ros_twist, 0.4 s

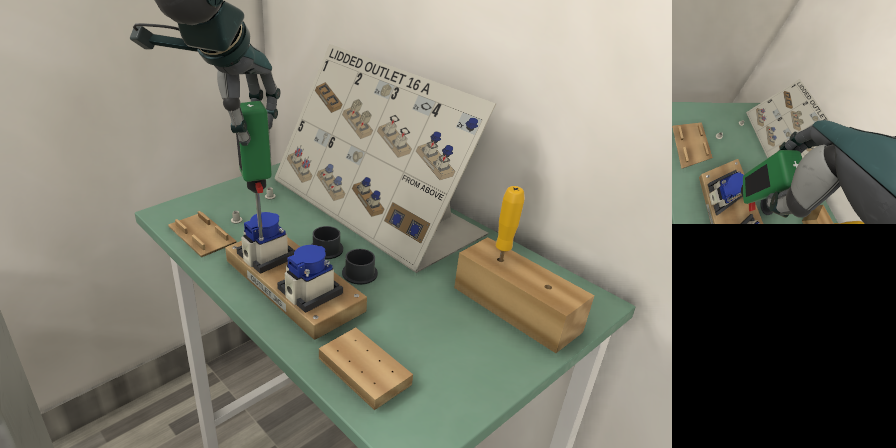R 383 -414 270, -2 -2 -100, 63 -78 0, 43, tips 8 18 124, 25 74 126, 7 79 125. Base. Camera -371 -174 608, 75 -38 -54, -44 -90 1

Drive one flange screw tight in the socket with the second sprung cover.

twist: {linear: {x: 0.006, y: 0.005, z: -0.001}, angular: {x: -0.01, y: 0.04, z: 0.08}}
gripper: {position: 0.028}
thumb: {thumb_x: 0.000, thumb_y: 0.000, thumb_z: 0.000}
index: {index_x: 0.000, index_y: 0.000, index_z: 0.000}
middle: {middle_x: 0.000, middle_y: 0.000, middle_z: 0.000}
cmd_vel: {linear: {x: 0.000, y: 0.000}, angular: {z: 0.000}}
